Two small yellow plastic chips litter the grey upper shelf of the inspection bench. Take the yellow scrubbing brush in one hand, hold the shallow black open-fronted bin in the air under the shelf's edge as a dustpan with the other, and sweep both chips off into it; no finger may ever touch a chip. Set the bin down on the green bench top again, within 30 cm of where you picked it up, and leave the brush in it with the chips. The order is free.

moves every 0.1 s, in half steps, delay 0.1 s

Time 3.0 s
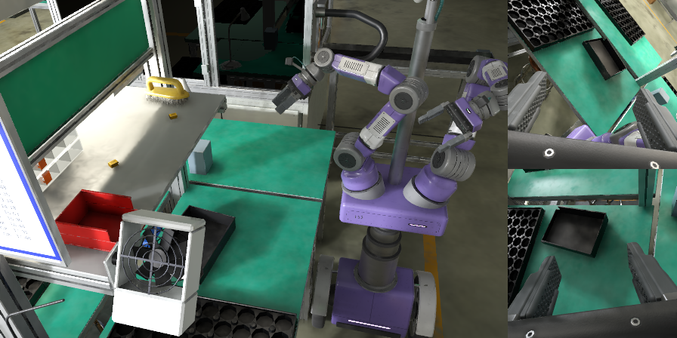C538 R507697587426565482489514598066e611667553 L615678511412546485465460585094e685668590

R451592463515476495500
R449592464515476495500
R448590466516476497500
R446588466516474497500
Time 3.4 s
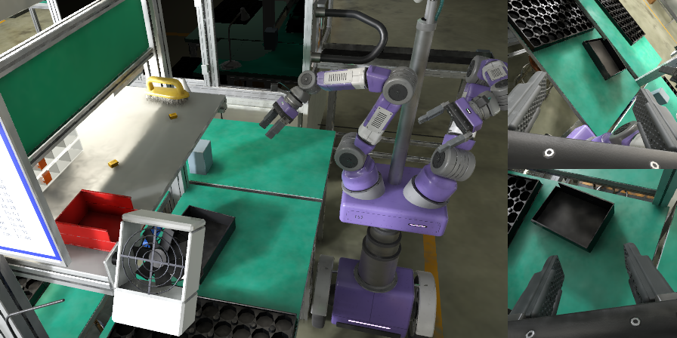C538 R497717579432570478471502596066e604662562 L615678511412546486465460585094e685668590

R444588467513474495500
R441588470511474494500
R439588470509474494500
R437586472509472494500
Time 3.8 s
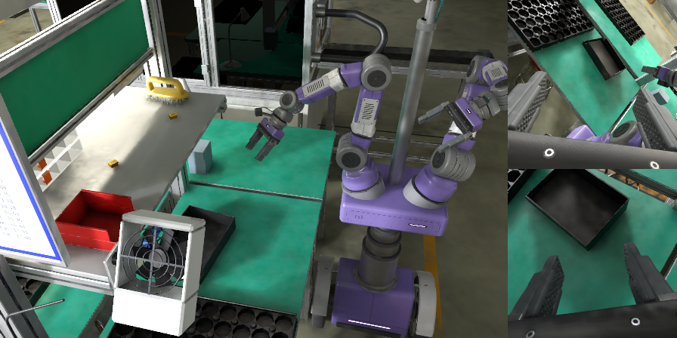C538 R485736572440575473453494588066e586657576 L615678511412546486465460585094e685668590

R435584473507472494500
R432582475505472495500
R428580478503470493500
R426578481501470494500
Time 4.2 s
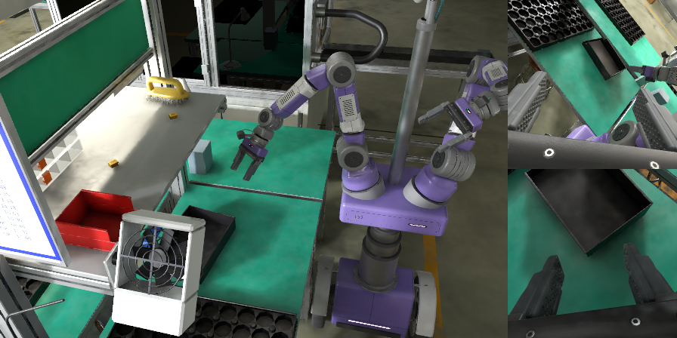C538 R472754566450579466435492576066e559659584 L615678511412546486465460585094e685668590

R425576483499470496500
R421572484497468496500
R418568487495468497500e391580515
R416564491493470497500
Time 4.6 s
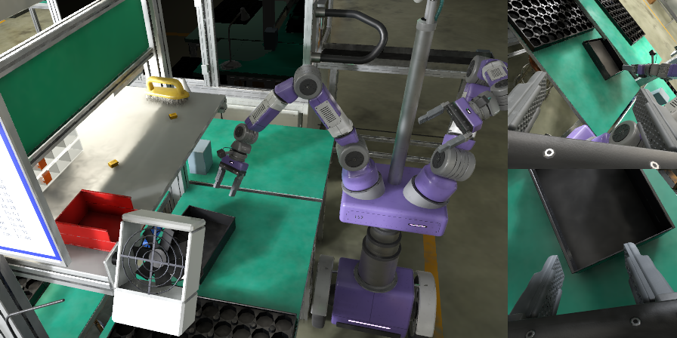C538 R456770561463581455419496559066e533671586 L615678511412546485465460585094e685668590

R414558498491472498500
R413548502492480500500
R412538508496488501500
R413530512
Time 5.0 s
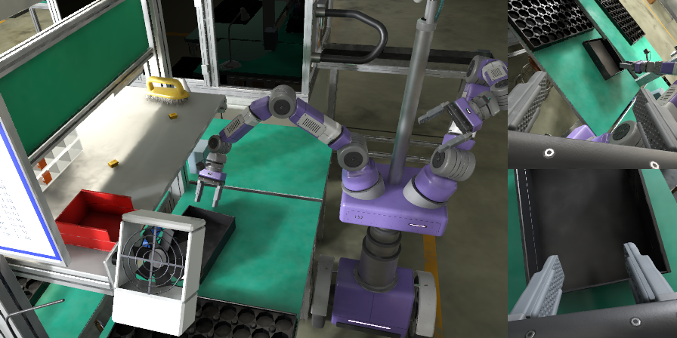C538 R438783560475579445409500541066e513691588 L615678511412546485465460585094e685668590

R415524514
R429518511
R449512509
R473506506
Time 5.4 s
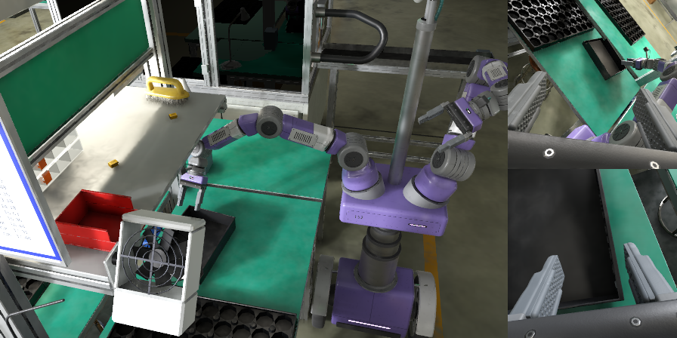C538 R421789562476579444408500539066e503711588 L615678511412546485465460585094e685668590

R490502502498500500500
hold
hold
R499510496
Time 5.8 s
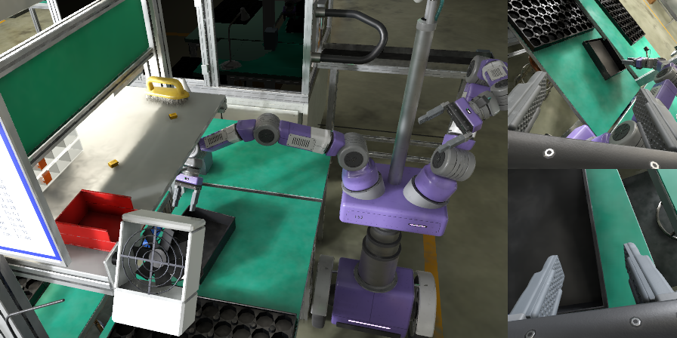C538 R417790563476579443408500539066e501717588 L615678511412546485465460585094e685668590

R496522493
R493538487
R491546486500498502500
R490546484
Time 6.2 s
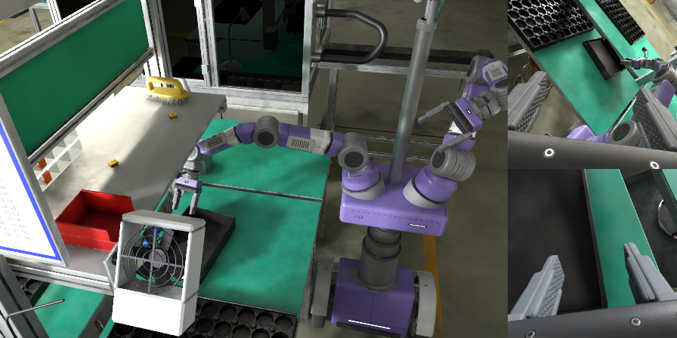C538 R417794562476579443408500539066e500720587 L615678511412546485465460585094e685668590

R490538484
R493528485
R496518489
R496508493
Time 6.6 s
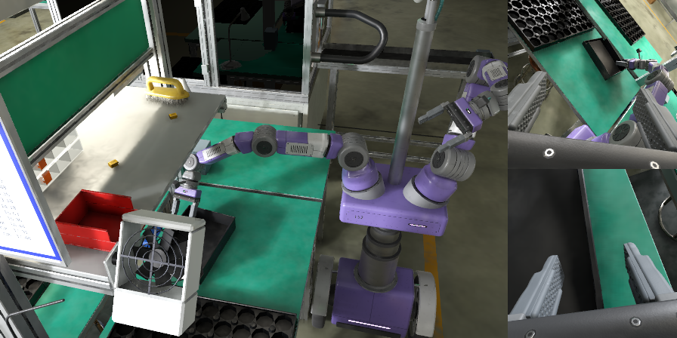C538 R415802558476579443408500538066e498729586 L615678511412546485465460585094e685668590

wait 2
R500500502500500500460
R500500500500500500460
R500500500500500500460
hold
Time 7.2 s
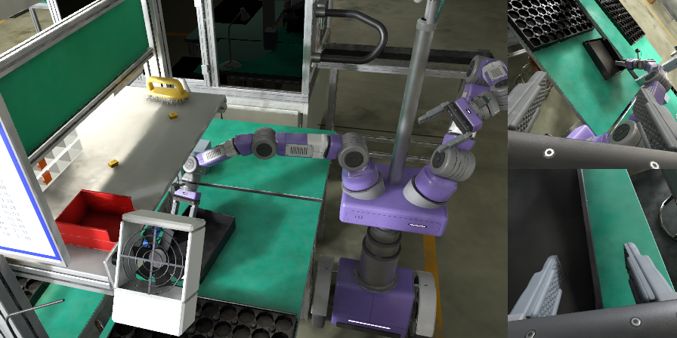C538 R414803557476579443408500538066e498730585 L615678511412546485465460585094e685668590

hold
hold
hold
R500500500500500500460
R500500500500500500460
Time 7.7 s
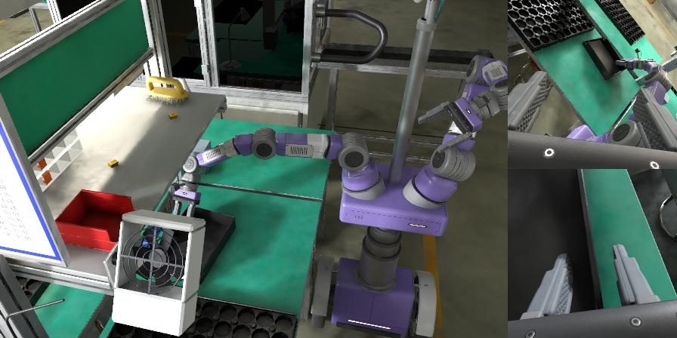C538 R414803557476579443408500538037e498730585 L615678511412546485465460585094e685668590

R500500500500500500470
hold
hold
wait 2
R502490500 L483512495496500501462
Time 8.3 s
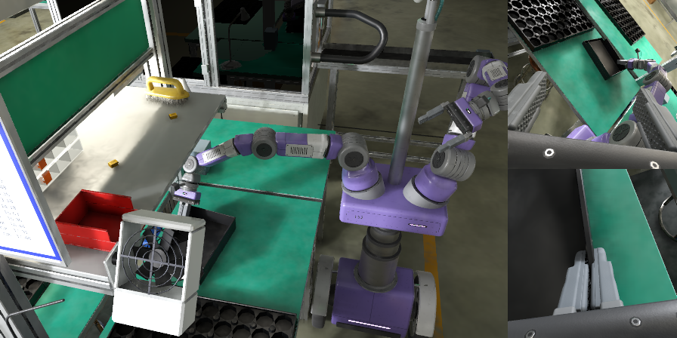C538 R414803557476579443408500538007e498730585 L615678511412546485465460585094e685668590

R506480499 L463526491492500500500
R511464496 L440542486488500500500
R515454493 L425552483486498501500
R524452489500504498500 L416558481484498501500
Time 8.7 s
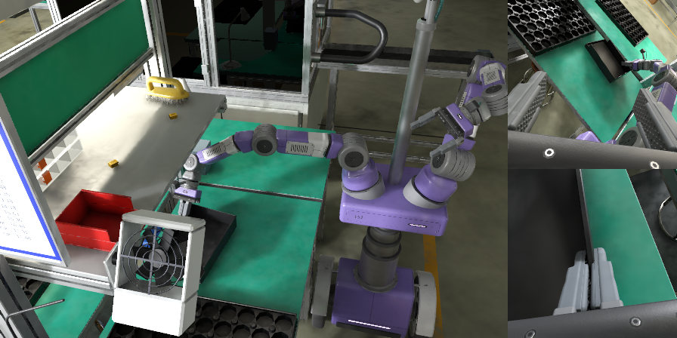C538 R416800557476579443408499538007e499725585 L607683509412545483465464587094e685667589

R538458484500508498500 L416558481484498499500
R548468478500510500500 L416558481485496499500
R555480472500510500500 L415558483487496499500
R561488471500510498500 L413558483489496496500
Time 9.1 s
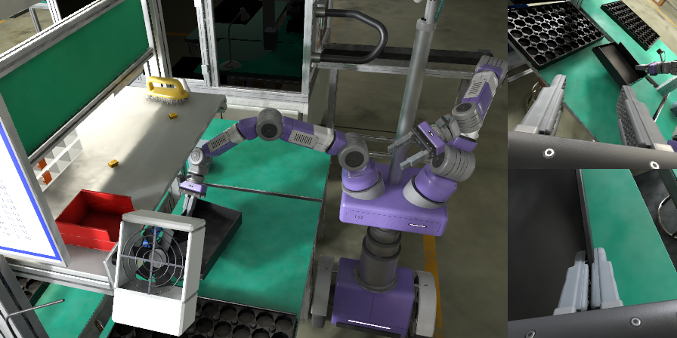C538 R423791554473579445410499543007e504707584 L589695505413543477464474590056e685663578

R562488473498512498500 L413558484491494496500
R562488473498512498500 L415558485491492496500
R562488473500512498500 L416558489493492495500
R559488471500512498500 L414558489495494495500e450514347
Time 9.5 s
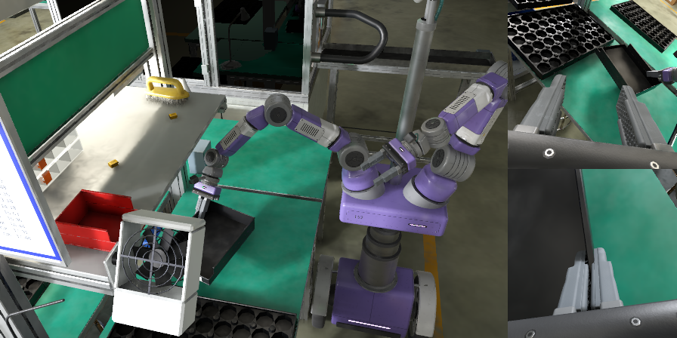C538 R435788548468579447414499551007e511693583 L571708502415544471460482590056e683659553

R559486469500512498500 L412556490495492495500
R559486471498512498500 L411558494496492491500
R560486473498512498500 L415560493498490490500
R558488474500512498500 L415564493500490488500
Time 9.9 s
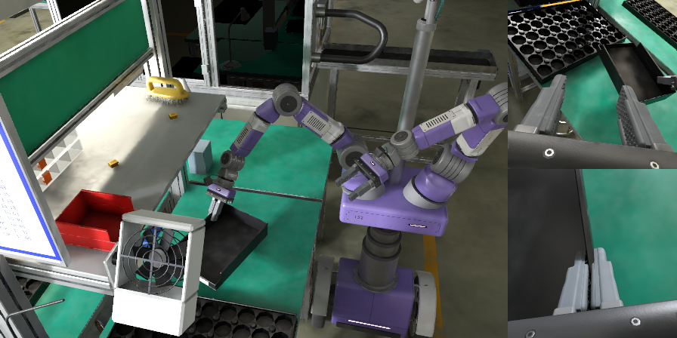C538 R448785541463579451419499559007e519683583 L553720500419547465454487588056e669663524

R557488472500512498500 L417564495500488488500
R557488472500510498500 L422562498501488487500
R556490476500510498500 L426560499503488487500
R547492480498510500500 L426560499505488483500
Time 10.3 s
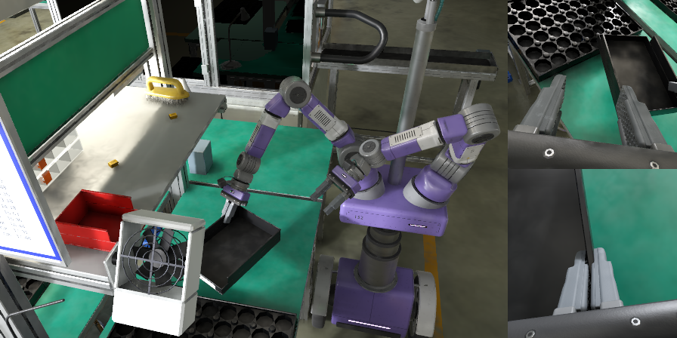C538 R460782536459579455425499566007e526677583 L535734499427554459446491584056e646672512

R535494482498508500500 L423564502508486480500
R522496487 L420568507510484478500
L422568508511484475500
L431570510514484477500
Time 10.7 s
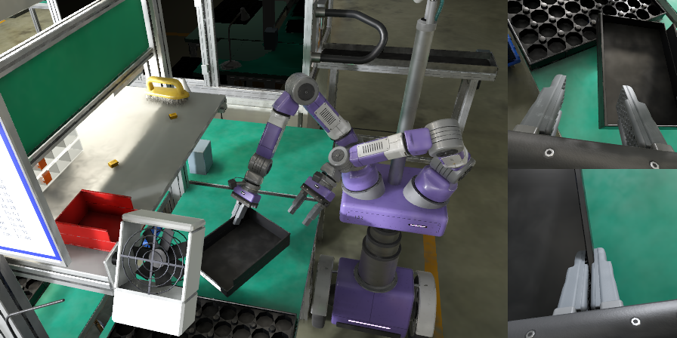C538 R468781532457579457429500570007e530673580 L519747499440566455437495578056e623683511

L441576510512486479500
L461568508509490484500
L482552504
L496530501
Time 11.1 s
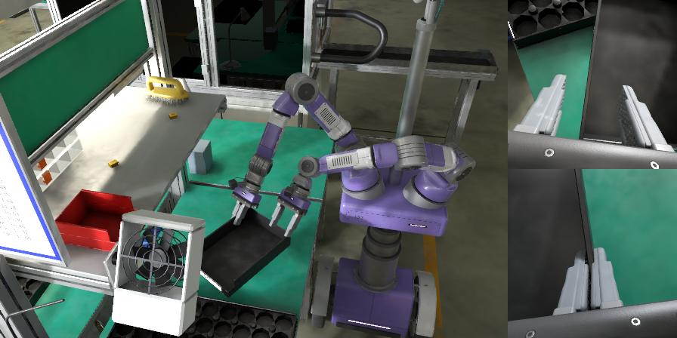C538 R468781532457579456429500570007e530673580 L507763502456579456429500571056e604698516

L500512500
hold
hold
L497512496
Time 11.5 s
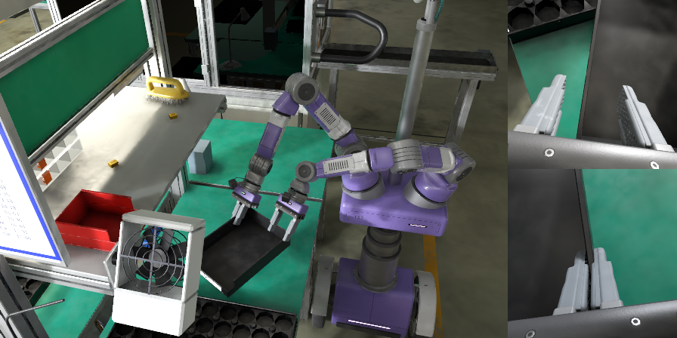C538 R468781532457579456429500570007e530673580 L506767502456579456429500571056e603700516

L496526493
L492542491502500502500
L489548488
L489548486
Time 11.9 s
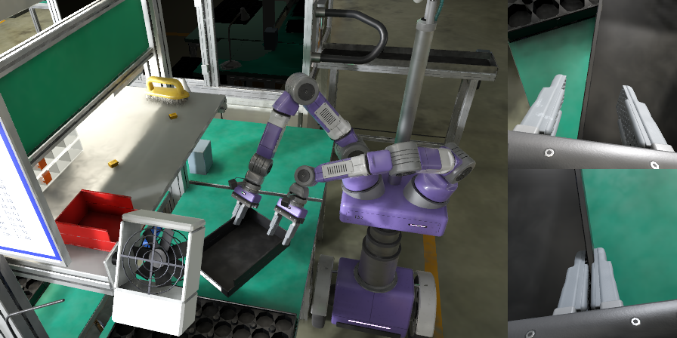C538 R468781532457579456429500570007e530673580 L505772501456579457429499570056e602703515

L487540486
L488530490500498500500
L490520492
hold
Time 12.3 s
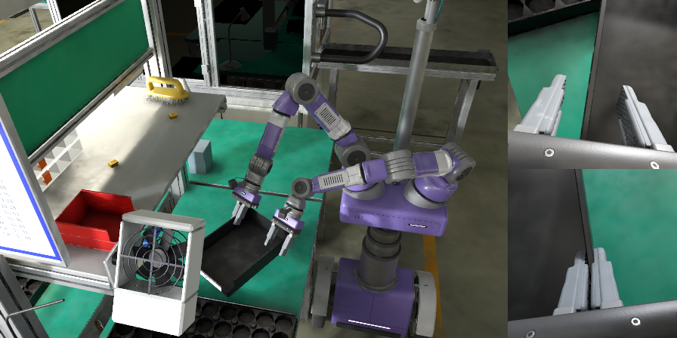C538 R468781532457579456429500570007e530673580 L503781498456579457429499570056e599709515

L500502498
L500500500
L500500500500500502460
L500500500500500500460
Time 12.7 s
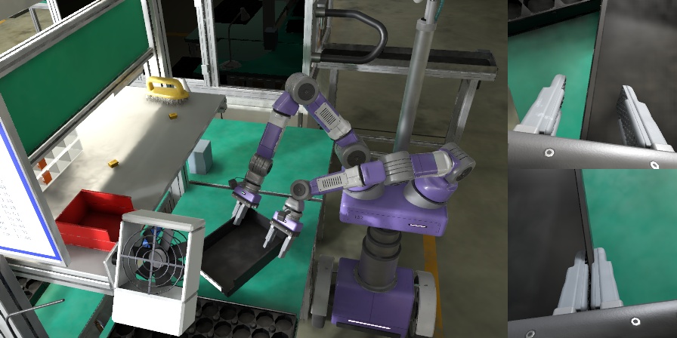C538 R468781532457579456429500570007e530673580 L502782497456579457428499570056e598710515

L500500500500500500460
hold
L500500500500500500460
L500500500500500500467
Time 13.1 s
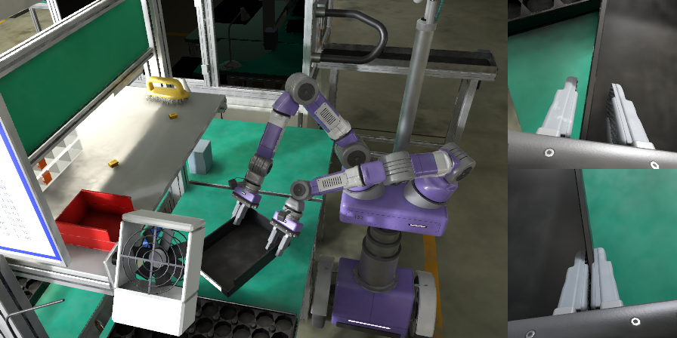C538 R468781532457579456429500570007e530673580 L502782497456579457429498570026e598710515

hold
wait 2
L498498502
hold
hold
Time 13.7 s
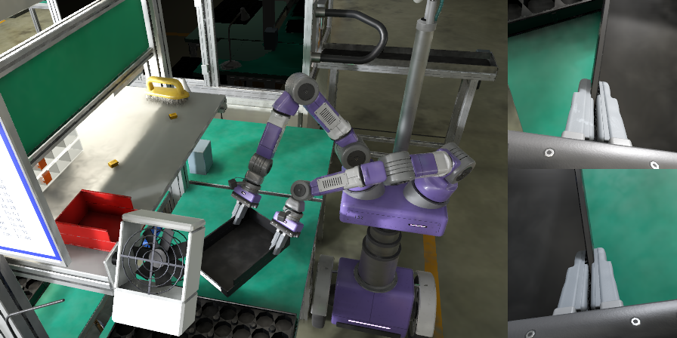C538 R468781532457579457429500570007e530673580 L502782497456579457429499570007e598710515

R502500498500502500537
hold
hold
hold
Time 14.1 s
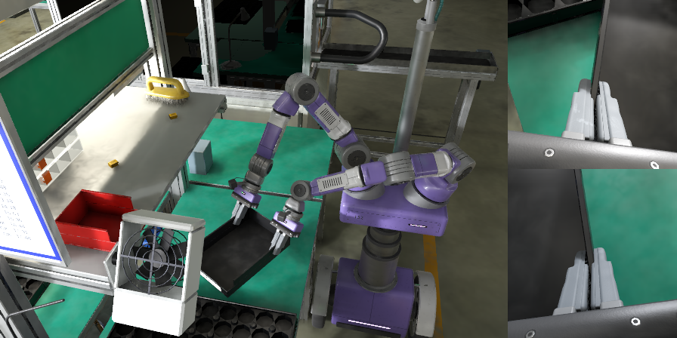C538 R468781532456579457429499571007e530673580 L502782497456579457429499570007e598710515

hold
hold
hold
hold
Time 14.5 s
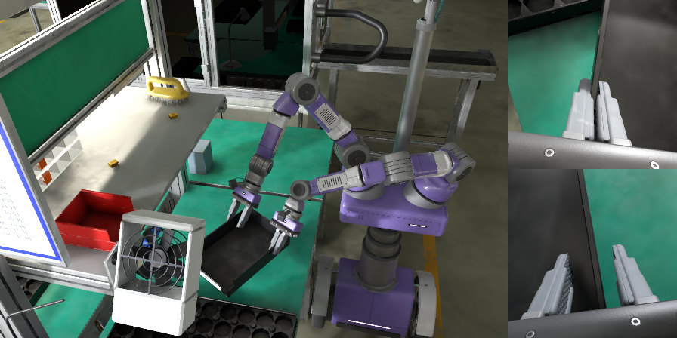C538 R468781532456579457429500571044e530673580 L502782497456579457429499570007e598711515

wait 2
R500498502 L500496500
R500492502e498490502 L500490500e501492496
R500480500e498480500 L500480500e501480496
R500470498e498470500 L500470500e502468498
R500462500e500462500 L500462500e502460500
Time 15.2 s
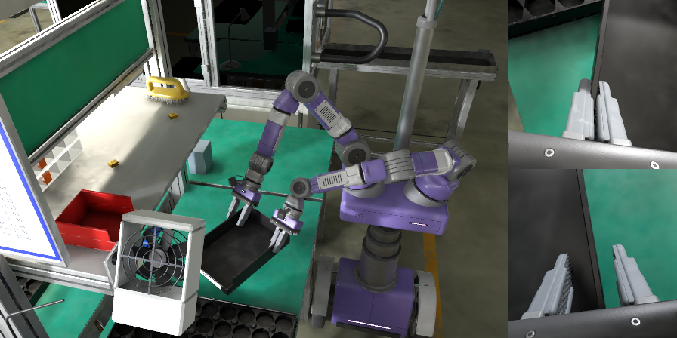C538 R468778532456579457429500571044e530671580 L502779497456579457429499570007e598709515

R500454500e502456502 L500452500e502454500
R500444500e507452505 L500444500e504450499
R500446502e507452505 L500446500e504452499
R500454502e502456502 L500454500e502456500
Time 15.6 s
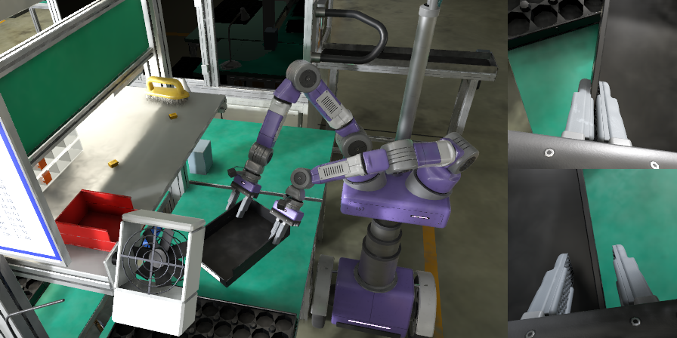C538 R468767532456579457429500571044e531661581 L502768497456579457429499570007e598699515

R500460500e500460500 L500458500e500458500
R500462498e498462498 L500462500e500460500
R500460500e500460500 L500460500e500458500
R500460500e498460500 L500460500e500460500
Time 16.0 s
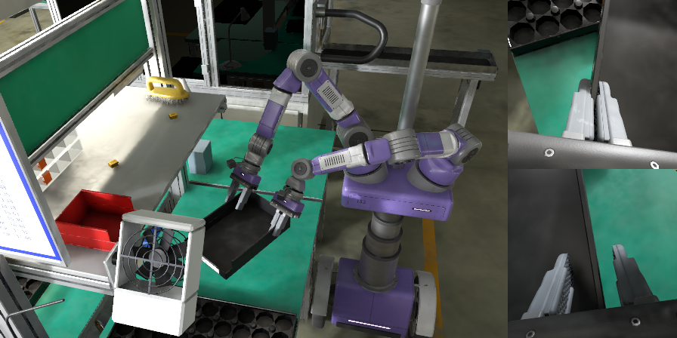C538 R468758532456579457429500571044e531652581 L502759497456579457429499570007e598690515

R500462500e498460498 L498460500e500460498
R500460500e500458498 L500460500e500458498
R500456500e502456500 L500456500e502456500
R500458500e500458500 L500456500e502456500
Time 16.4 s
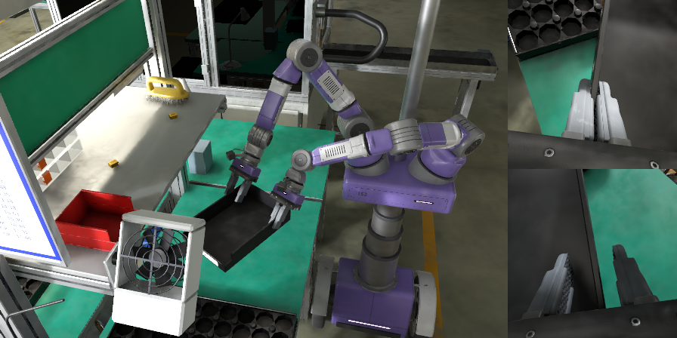C538 R468750532456579457429500571044e531643581 L502751497456579457428499570007e598682515

R500458500e498460500 L500458502e500458500
R500458500e500458500 L500460500e500458500
R500458500e500458500 L500458500e500458500
R500458500e500458500 L500456500e502458500
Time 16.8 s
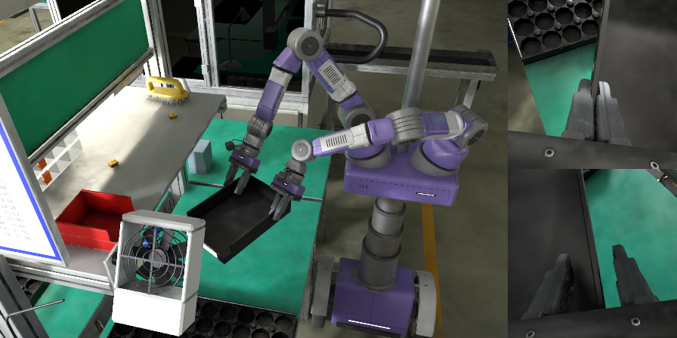C538 R468741532456579457429500571044e531634581 L502742497456579457428499570007e598672515

R500458500e500458500 L500456500500500502500e502458500
R500460500e500460500 L500460500e500458500
R500462500e498460500 L500460500e500460500
R500460500e498460500 L498460500e500460500
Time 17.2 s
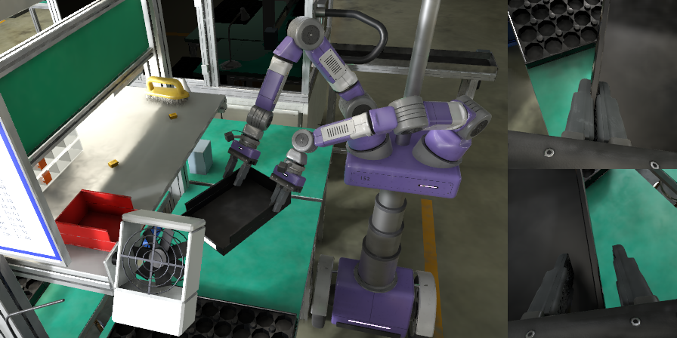C538 R469732532456579457429500571044e531626581 L502733497456579457428498570007e599663515

R500462500e496460499 L500462500e500462500
R500472500e491464494 L500472500e498464500
R500484500e493478495 L500482500e498476500
R500492500e498490498
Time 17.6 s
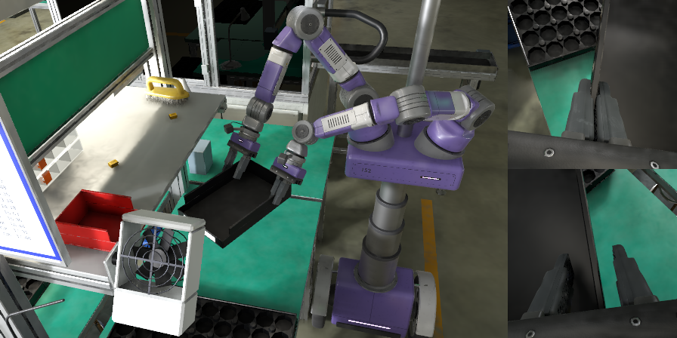C538 R469725532456579457429500571044e530617580 L502726497456579457429498570007e598655515

Re502500500
hold
hold
hold
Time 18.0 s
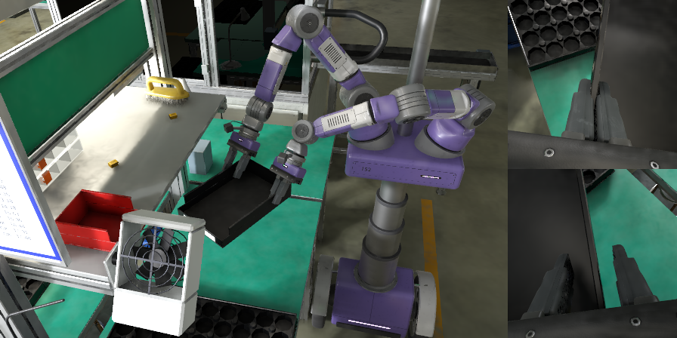C538 R468724532456579457429500571044e530616580 L502726497456579457429498570007e598654515

R503482504
R508462507
R510448508
R509442506498502500500
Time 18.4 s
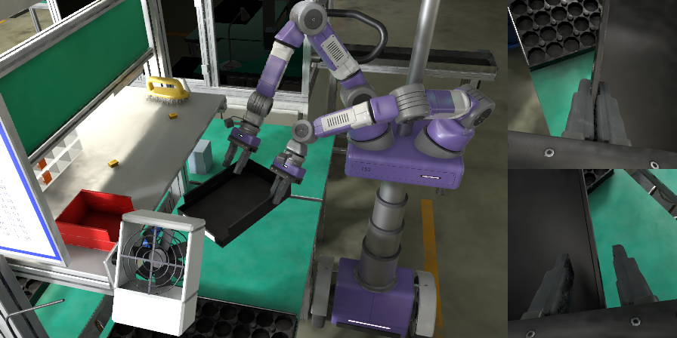C538 R469719533456579457429500571044e533614581 L502725497456579457428498570007e598654515

R507440505
R507434503500504502500
R506424501501508504534
R508414498499510504500
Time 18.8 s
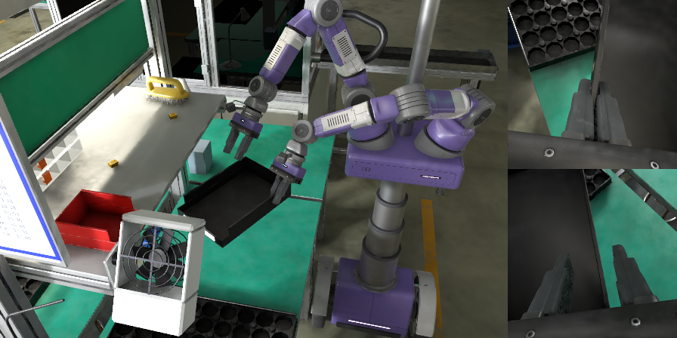C538 R471705534454578458431499572044e544608582 L502725497456579457428498570007e598654515

R506408499497512505500
R498406500497516507500
R489404506498520511500
R478420523499524513500
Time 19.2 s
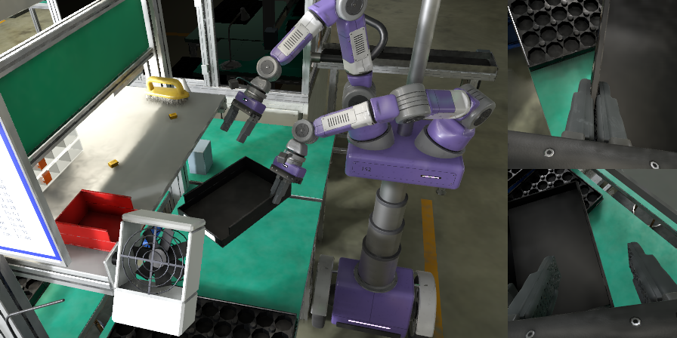C538 R471685534446575462439496579078e561602578 L502725497456579457428498570007e598654515

R466446542497526517500
R457468556498528519500
R450480564498530519500
R448484566498530519500
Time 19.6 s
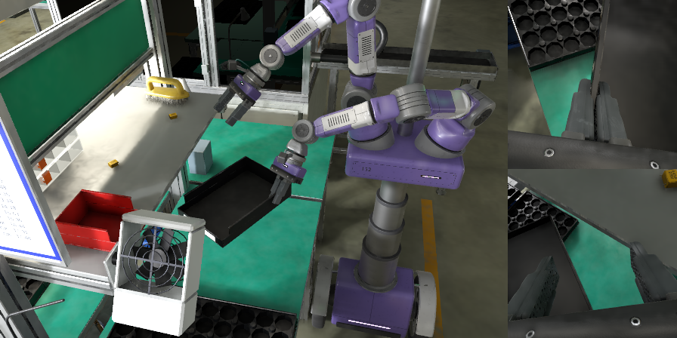C538 R464675543431567473456491589078e569601574 L502725497456579457429498570007e598654515

R451484568498530521500
R453480567496530521500
R453476567496530519500
R451472568495530517500
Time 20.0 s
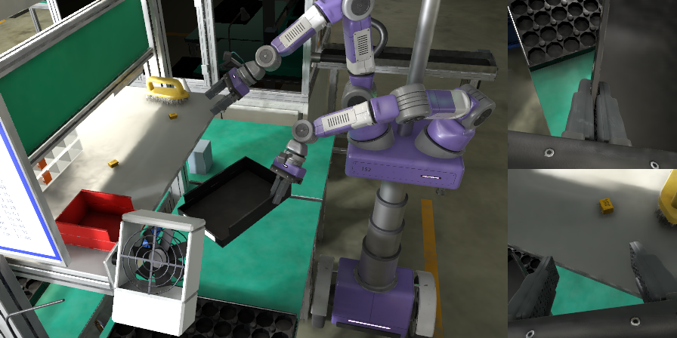C538 R453671557418555488479489597078e566601577 L502725497456579457429498570007e598654515

R451470568495532517500
R450468564493532518500
R450464564493532516500
R445456560493532514500
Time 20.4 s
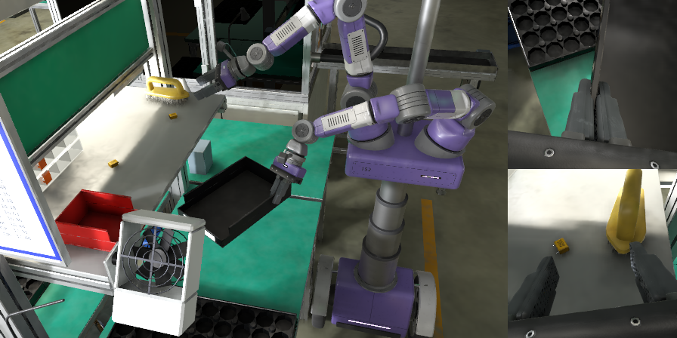C538 R442664571411544506503492600078e561602577 L502725497456579457429498570007e598654515

R439450558492532512500
R442454547491528508500
R454464532493522504500
R473476518494512501500
